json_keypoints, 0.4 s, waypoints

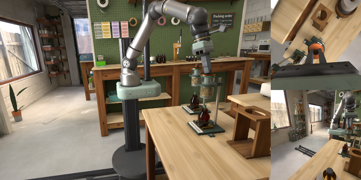R 550 283 283, 20 16 -97, 63 -77 0, 17. Base. Camera 1150 -116 394, -95 13 -27, 14 99 -5
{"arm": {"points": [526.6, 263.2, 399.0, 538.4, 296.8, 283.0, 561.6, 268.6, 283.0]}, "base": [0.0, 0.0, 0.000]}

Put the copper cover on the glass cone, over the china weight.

{"arm": {"points": [526.4, 263.1, 395.4, 532.9, 303.4, 279.4, 566.9, 262.0, 279.3]}}
